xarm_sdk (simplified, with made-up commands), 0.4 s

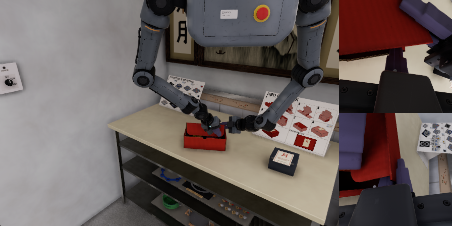R 394 -59 934, 66 65 -37, 52 -4 85, 9. L 329 -37 917, 31 -55 -78, -33 -83 45, 0. Base. Camera -827 181 1533, 92 5 -39, 5 -100 -2
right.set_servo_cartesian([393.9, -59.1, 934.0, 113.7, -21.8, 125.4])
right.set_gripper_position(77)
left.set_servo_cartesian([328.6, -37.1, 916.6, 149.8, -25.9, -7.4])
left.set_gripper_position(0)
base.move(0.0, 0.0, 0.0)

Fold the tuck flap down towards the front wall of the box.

right.set_servo_cartesian([386.4, -57.8, 923.2, 109.6, -19.3, 126.8])
right.set_gripper_position(53)
left.set_servo_cartesian([322.8, -34.5, 903.1, 150.0, -26.0, -7.3])
base.move(-0.1, 0.0, 0.0)
